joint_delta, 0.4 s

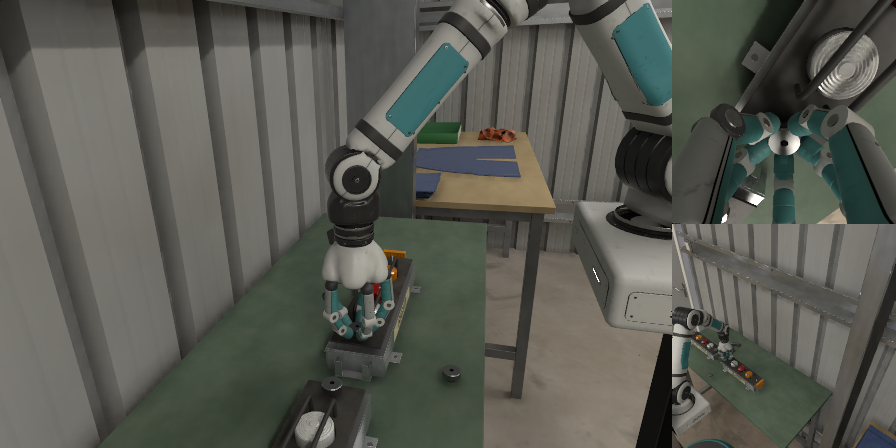R joints -25 28 110 0 42 -137, 512 215 75, 0 0 -100, -95 30 0, 22, tips 0 -19 147, 18 -6 146, 11 15 147, -11 15 146, -17 -6 147. Torso joints 692. Base. Camera 338 824 490, 29 -89 -35, -95 -30 -4

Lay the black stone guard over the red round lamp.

R500500500501501500509t500496500i504498500m503504500r498504500l496498500 B500500500
